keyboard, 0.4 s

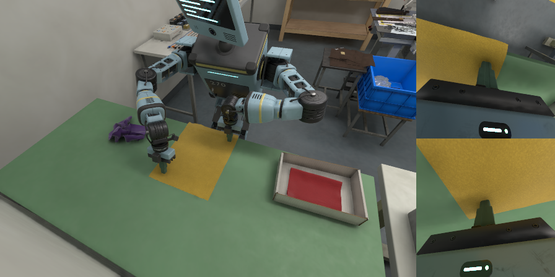R -237 736 493, -6 96 -26, 91 -6 -41, 0. L 72 738 673, 1 100 -1, 93 -1 -38, 0. Base. Camera 751, -4 73 68, 100 5 0

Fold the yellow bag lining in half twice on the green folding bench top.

R> d9 r23 w33 q1 l4 z42 L> d6 r24 w4 i2 j4 z40
